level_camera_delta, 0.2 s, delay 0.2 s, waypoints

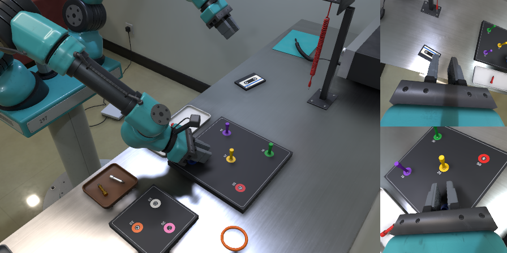R 24 648 621, 83 55 8, 10 0 -99, 17. L 125 487 1013, 64 66 -40, -53 -1 -85, 23. Camera 1543, -1 66 75, 100 2 0

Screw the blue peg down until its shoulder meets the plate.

R460500500500500500500 L500500500500501500500
